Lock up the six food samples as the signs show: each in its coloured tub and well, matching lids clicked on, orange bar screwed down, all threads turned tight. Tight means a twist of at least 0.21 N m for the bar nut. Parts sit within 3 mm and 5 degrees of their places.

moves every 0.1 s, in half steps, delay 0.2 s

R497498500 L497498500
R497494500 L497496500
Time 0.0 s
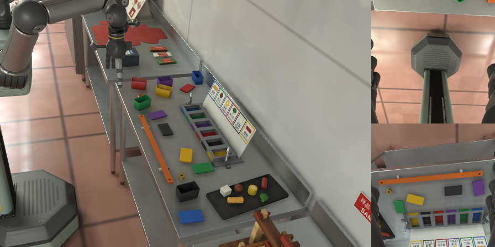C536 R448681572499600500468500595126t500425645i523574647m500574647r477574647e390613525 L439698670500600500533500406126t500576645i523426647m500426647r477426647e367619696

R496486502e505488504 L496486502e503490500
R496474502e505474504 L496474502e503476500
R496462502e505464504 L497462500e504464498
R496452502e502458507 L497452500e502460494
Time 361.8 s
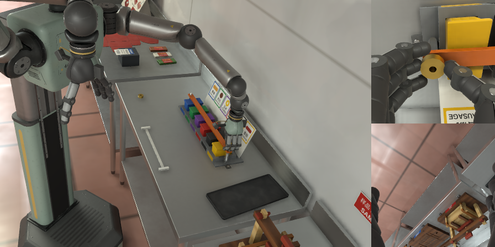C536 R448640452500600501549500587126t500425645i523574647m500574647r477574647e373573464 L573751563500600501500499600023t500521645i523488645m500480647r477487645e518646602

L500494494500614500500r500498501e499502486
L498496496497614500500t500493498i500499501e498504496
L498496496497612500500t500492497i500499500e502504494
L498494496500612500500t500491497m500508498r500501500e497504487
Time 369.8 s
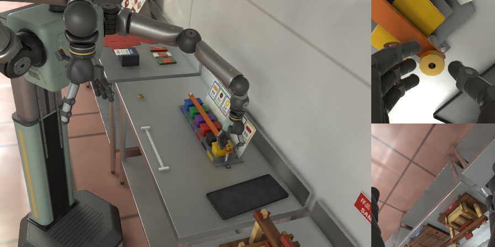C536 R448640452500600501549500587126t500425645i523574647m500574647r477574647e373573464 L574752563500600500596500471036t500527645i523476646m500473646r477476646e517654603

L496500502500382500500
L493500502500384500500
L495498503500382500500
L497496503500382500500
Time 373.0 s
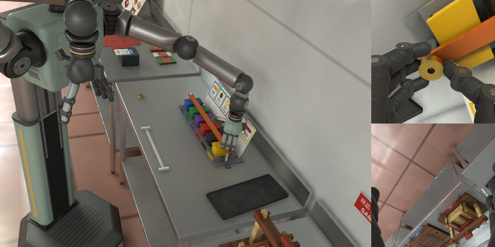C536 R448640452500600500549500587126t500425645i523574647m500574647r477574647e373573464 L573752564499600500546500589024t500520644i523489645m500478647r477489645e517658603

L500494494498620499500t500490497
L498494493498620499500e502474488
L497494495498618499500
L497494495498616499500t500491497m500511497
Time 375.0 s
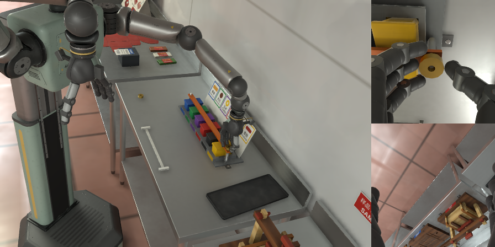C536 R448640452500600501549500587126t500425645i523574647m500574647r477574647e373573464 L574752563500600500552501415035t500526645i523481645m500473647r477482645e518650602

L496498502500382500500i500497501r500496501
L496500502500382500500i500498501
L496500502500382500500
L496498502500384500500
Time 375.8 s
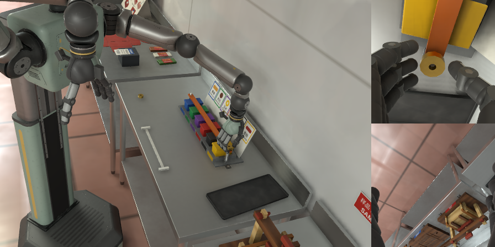C536 R448640452500600501549500587126t500425645i523574647m500574647r477574647e373573464 L574752563500600500564500577036t500527645i523475647m500474647r477475647e517659602

L495498503500382500500
L496498502500384500500
L495498503500384500500
L496498502500382500500
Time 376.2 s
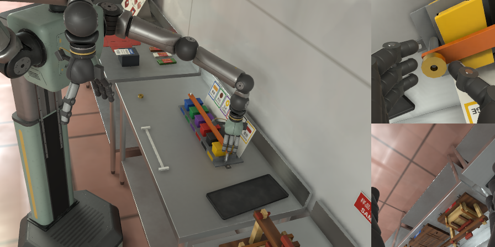C536 R448640452500600501549500587126t500425645i523574647m500574647r477574647e373573464 L574752563500600500493500600036t500527645i523475647m500474647r477475647e516662603

L496498502500384500500
L494498500500380500500
L496498502500380500500t500497500i500504500m500503500r500503500
L496500502500384500500t500495500i500505500m500505500r500505500
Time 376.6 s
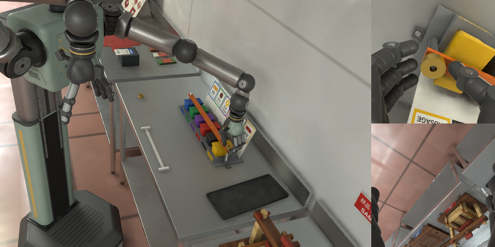C536 R448640452500600501549500587126t500425645i523574647m500574647r477574647e373573464 L574752563500600500417500556036t500527645i523475647m500474647r477475647e515664602

L496498502500404500500i500505500m500505500r500505500
L496498502500452500500t500495500i500506500m500505500r500505500
Lt500495500m500505500r500505500
Lt500499500i500501500m500501500r500501500
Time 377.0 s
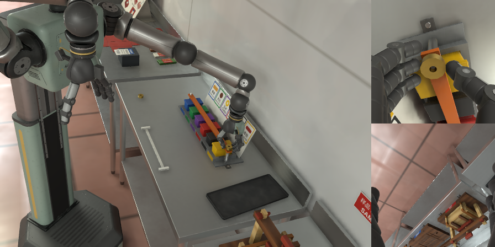C536 R448640452500600501549500587126t500425645i523574647m500574647r477574647e373573464 L574752563500600500400500494026t500523645i523480647m500479647r477480647e515665601

Lt500495498i500502499m500503499r500502499
Lt500490496i500504498m500505498r500503498
L496498502500506500500t500488496i500505498m500507498r500505498
L496496502500544500500t500488496i500505499m500508498r500505499
L497496503500590500500i500503499
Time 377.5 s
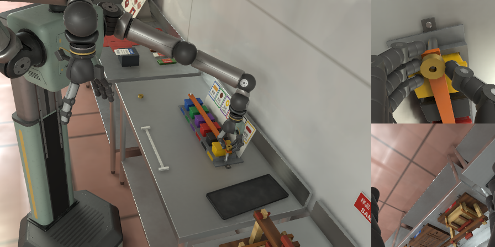C536 R448640452500600501549500587126t500425645i523574647m500574647r477574647e373573464 L574752563500600500400500495024t500521644i523484646m500479647r477484645e515665601

L499496502498612499500m500509497
L499496502498618499500t500489496i500502499m500510497e504484495
L499496502498620499500i500501500r500501500
L500496500500618500500
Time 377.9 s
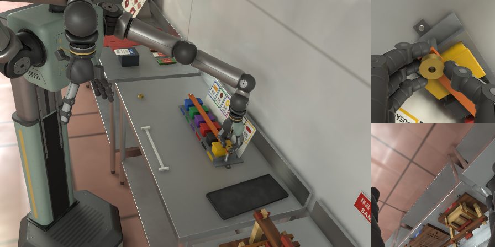C536 R448640452500600501549500587126t500425645i523574647m500574647r477574647e373573464 L574752563500600500418500557023t500520644i523488644m500479647r477488645e515663602

L500494500500618500500
L498494499498620499500
L498494499498620499500
L500494497500618500500e502468486
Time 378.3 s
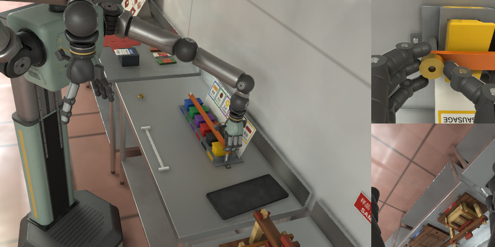C536 R448640452500600501549500587126t500425645i523574647m500574647r477574647e373573464 L574752563500600500503500600023t500520644i523489645m500479647r477488645e516661603

L500494497500618500500
L497494497500620500500
L497494497498620499500
L497494497498616499500
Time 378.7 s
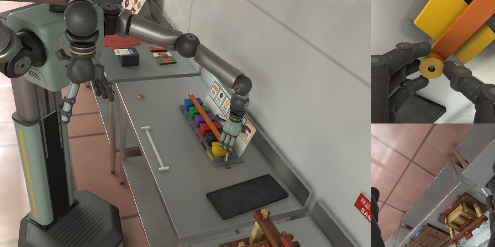C536 R448640452500600500549500587126t500425645i523574647m500574647r477574647e373573464 L574752564500600501573500569023t500519644i523489645m500479647r477488645e517656602

L496494499500616500500
L496494499500616500500
L496494499500614500500
L496494499498616499500
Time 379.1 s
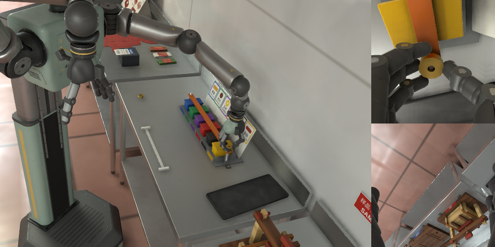C536 R448640452499600500549500587126t500425645i523574647m500574647r477574647e373573464 L574752563500600500599500488023t500519644i523489645m500478647r477488645e517652602

L497494500498618499500
L496494502500616500500t500491497m500512496
L496494502501614498500
L497494503500614497500t500492498m500511497e500490494
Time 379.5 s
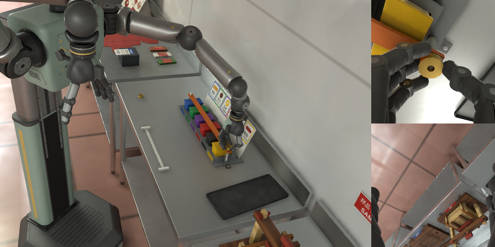C536 R448640452500600501549500587126t500425645i523574647m500574647r477574647e373573464 L574752563499600500555500416023t500519644i523489645m500478647r477488645e518647601

Re507500501 L497494503498612499500t500497499m500505499e500502494
L499496504500610500500t500500499m500499500
L499496502500554500500t500500499i500499500r500499500
L500496503500464500500t500500499
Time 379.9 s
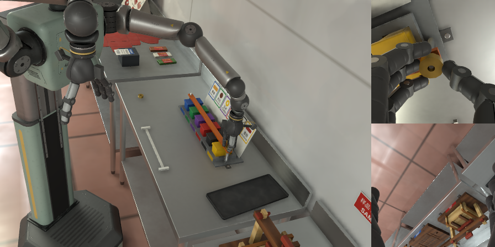C536 R448641452500600501549500587126t500425645i523574647m500574647r477574647e373573464 L574752563500600500473500404024t500519645i523489645m500478647r477488645e518644601

L497500503500404500500t500500499i500498500m500499500r500498500
L496500505500384500500t500502500i500497500m500498500r500497500
L496500505500384500500t500506500i500492501m500494500r500492501
L496500502500380500500t500507500i500490501m500494499r500490501
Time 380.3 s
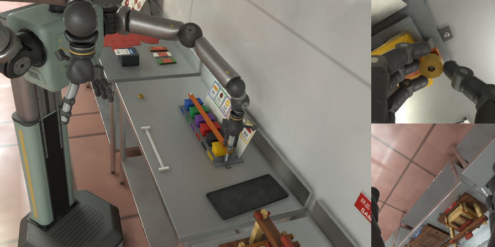C536 R448640452500600501549500587126t500425645i523574647m500574647r477574647e373573464 L574752563500600500503500400027t500521644i523488645m500476647r477487645e518647602

L496500502500382500500t500505500i500490501m500498499r500491501
L496498502500382500500i500493501m500501499r500494501
L496498502500382500500t500500501m500503500r500496501
L496498502500382500500
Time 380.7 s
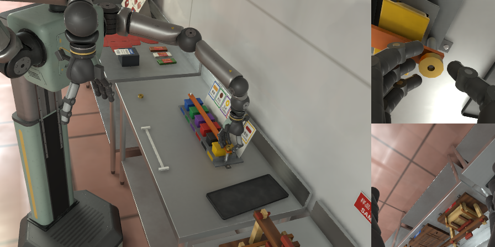C536 R448640452500600501549500587126t500425645i523574647m500574647r477574647e373573464 L574752563500600500580500439038t500527644i523478646m500472647r477478646e517653602

L495500503500382500500
L496498502500380500500
L496498502500380500500
L496498502500384500500
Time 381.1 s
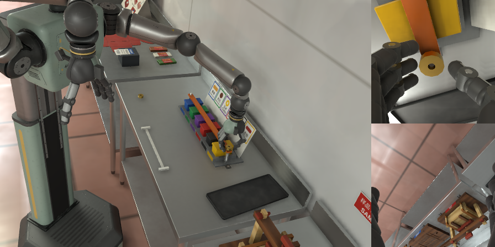C536 R448640452500600501549500587126t500425645i523574647m500574647r477574647e373573464 L574752563500600500597500525035t500527645i523475646m500474647r477475647e517657602

L495500503500384500500
L496498502500384500500
L495498503500380500500
L494498500500382500500
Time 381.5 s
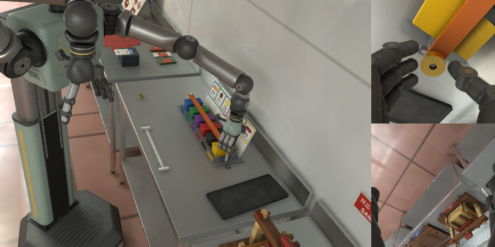C536 R448640452500600501549500587126t500425645i523574647m500574647r477574647e373573464 L574752563500600501533500595035t500527645i523475646m500474647r477475647e516660601

L493500502500384500500
L496498502500384500500
L495498503500384500500
L494498500500382500500
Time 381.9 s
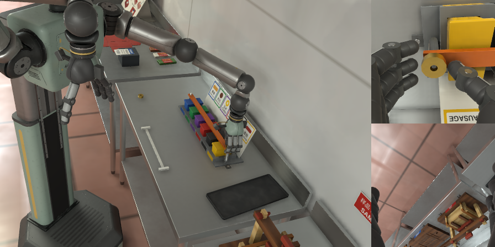C536 R448640452500600501549500587126t500425645i523574647m500574647r477574647e373573464 L574752563500600500456500590035t500527645i523475646m500474647r477475647e515663601

L496498502500380500500t500496500i500502501m500504500r500504500
L496498502500380500500t500494500i500504501m500505500r500505500
L496498502500410500500m500505500r500505500
L495498503500456500500t500494500i500506500m500505500r500505500
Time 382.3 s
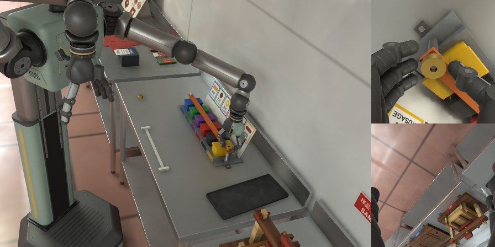C536 R448640452500600501549500587126t500425645i523574647m500574647r477574647e373573464 L574752563500600500403500523032t500525645i523476647m500476647r477476647e515665601

Lt500498500i500501500m500501500r500501500
Lt500494498i500503499m500503499r500502499
Lt500490496i500504498m500506498r500503498
Lt500487494i500506497m500508497r500505498
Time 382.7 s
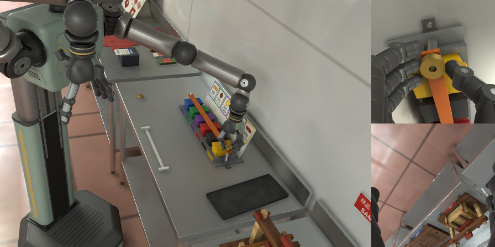C536 R448640452500600501549500587126t500425645i523574647m500574647r477574647e373573464 L574752563500600500400500492027t500522645i523481647m500478647r477481646e515665601

L497498503500508500500t500488495i500504498
L497496503500548500500t500487495i500503499m500509497r500504499
L499496504498592499500t500488496i500502500m500510498
L500496503498612499500
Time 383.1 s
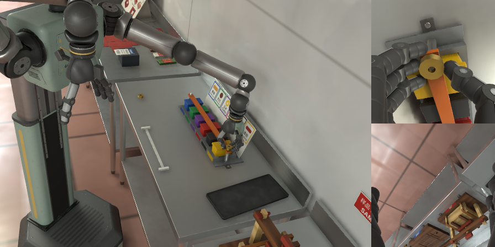C536 R448640452500600501549500587126t500425645i523574647m500574647r477574647e373573464 L574752563499600500400499508025t500520644i523485644m500478646r477485645e515665600

L502494504500618497500e504482493
L500494500498618499500
L500496500500620500500
L498496499500618500500i500501500m500510497
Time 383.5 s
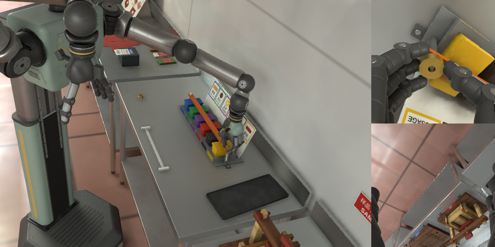C536 R448640452500600500549500587126t500425645i523574647m500574647r477574647e373572464 L574752563500600500441500581023t500519644i523487644m500478647r477487644e515663602

L498496499498618499500
L498494499498620499500e506480500
L500494497498620499500e505470494
L498494499500620500500m500511496
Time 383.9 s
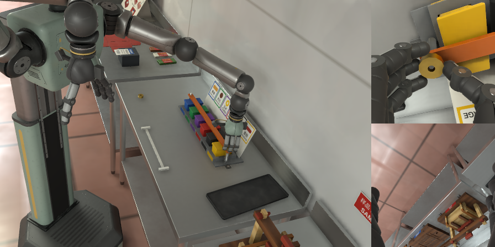C536 R448640452500600501549500587126t500425645i523574647m500574647r477574647e373572464 L574752564500600500524500597023t500519644i523488644m500478647r477487644e516660602

L496494499500620500500
L496496499500616500500
L496494499498616499500
L494494500498616499500
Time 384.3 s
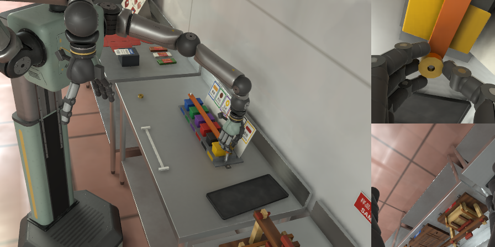C536 R448640452499600501549500587126t500425645i523574647m500574647r477574647e373572464 L574752563500600501595500532023t500518644i523488644m500478647r477487644e517655602

L496494502500612500500
L496494502500612500500
L496494502500618500500
L496494502501616498500
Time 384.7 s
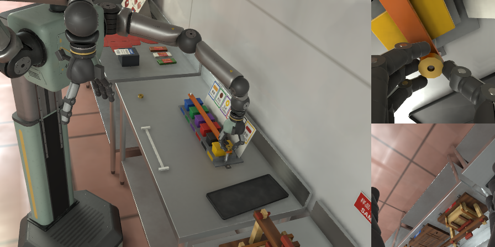C536 R448640452500600501549500587126t500425645i523574647m500574647r477574647e373572464 L574753563499600500586501448023t500518644i523488644m500478647r477487644e518651602

L496494502500616497500
L497494503498616499500
L499494504500612500500t500492497m500510497r500501500e495492488
L499494504501612498500t500496499m500504499e498500490
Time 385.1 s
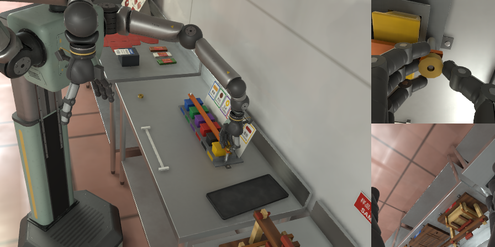C536 R448640452500600501549500587126t500425645i523574647m500574647r477574647e373572464 L574752563500600500515500401023t500519644i523488644m500478647r477487644e518646601

L499496504500608500500t500500499m500499500r500499500
L499496504500544500500t500500499i500499500
L499496504498456499500t500500499i500498500m500498500r500498500
L499498504498400499500r500498500
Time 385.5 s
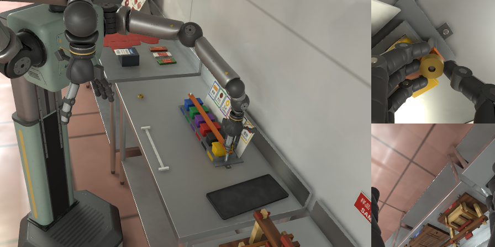C536 R448640452500600501549500587126t500425645i523574647m500574647r477574647e373573464 L574752563500600500468500405026t500521644i523487644m500477647r477487644e517644600

L499498504500386500500t500502500i500497500m500497500r500497500
L497500503502382501500t500505500i500492501m500495500r500493501
L496500502500382500500t500506501i500491502m500496500r500492502
L496500502500384500500i500492502m500499500r500492502
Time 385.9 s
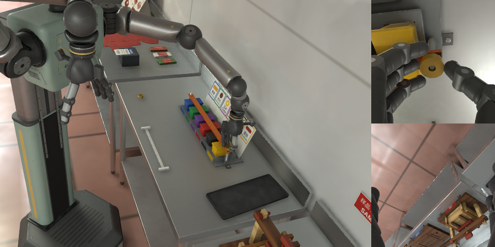C536 R448640452500600501549500587126t500425645i523574647m500574647r477574647e373573464 L574752563500600500540500409031t500523644i523484645m500474647r477483644e518649602

L496498502500382500500t500502500i500494501m500501500
L496498502500386500500m500502500r500497501
L496498502500384500500r500498500
L495500503500382500500
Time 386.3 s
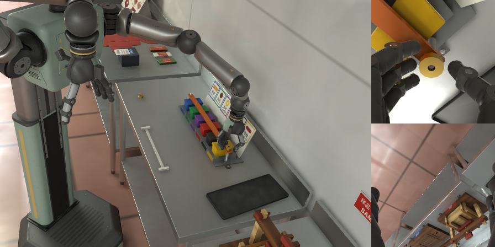C536 R448640452500600501549500587126t500425645i523574647m500574647r477574647e373573464 L574752563500600500599500484035t500527645i523475646m500474647r477476647e517654602

L496498502500386500500r500499500
L496498502500382500500
L494500500500384500500
L495498503500386500500
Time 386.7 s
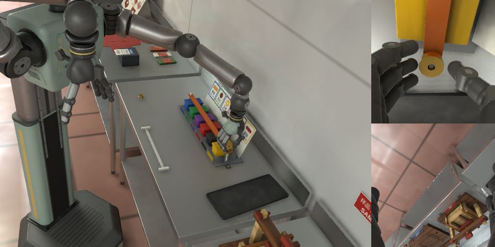C536 R448640452500600501549500587126t500425645i523574647m500574647r477574647e373573464 L574752563500600500575500566035t500527645i523475646m500474647r477475646e517658602

L495498503500386500500
L496498505500384500500
L496498502500384500500
L496498502500384500500
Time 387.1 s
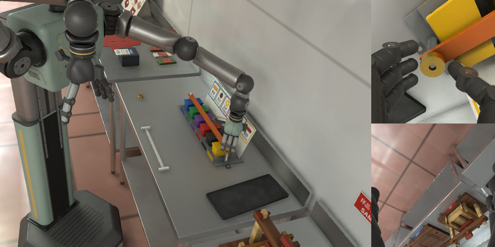C536 R448640452500600501549500587126t500425645i523574647m500574647r477574647e373573464 L574752563500600501498500600035t500527645i523475646m500474647r477475646e516661602

L494498500500384500500
L494500500500384500500
L494498500500384500500m500501500
L495498503500384500500t500497500i500503500m500504500r500504500
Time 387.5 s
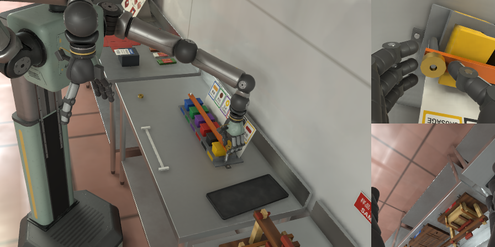C536 R448640452500600501549500587126t500425645i523574647m500574647r477574647e373573464 L574752563500600500429500570035t500527645i523475646m500474647r477475646e515664601

L495498503500384500500t500496500i500504500m500505500r500505500
L496498502500416500500i500504500m500505500
L496498502500462500500t500496500i500504500m500506500r500505500
Lt500501500i500504500m500501500r500505500
